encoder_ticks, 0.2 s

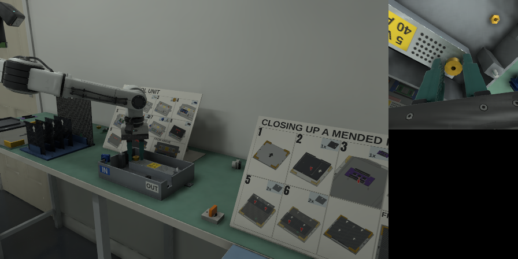R joints 62 85 -104 56 -86 75 100, 853 -318 48, 0 0 -100, -96 29 0, 30. Torso joints 445. Base. Camera 579 -1300 452, 45 85 -29, 89 -46 1
2758,3014,861,2682,1070,2905,3189,30,445,0,0,2048

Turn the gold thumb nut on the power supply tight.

2757,3013,861,2681,1070,2905,3192,37,445,0,0,2048
